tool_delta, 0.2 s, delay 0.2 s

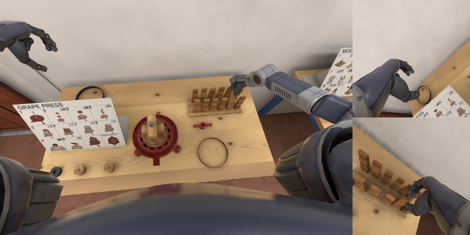R 310 677 463, 1 99 -15, -9 16 98, 22, tips 15 29 124, 24 65 125, 7 65 125, -10 40 66, -21 39 60. L -376 328 344, 2 98 17, -12 17 -98, 52, tips 15 -13 124, 24 -80 126, 6 -80 125, -10 -40 66, -21 -39 60. Base. Head -5 65. Camera 845, 0 91 42, 100 0 0

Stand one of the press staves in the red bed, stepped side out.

R500501508500500500499t500500500i500500500m500500500r500500500l500500500 L500500500500500500501t500500500i500500500m500500500r500500499l500500500 B500500500
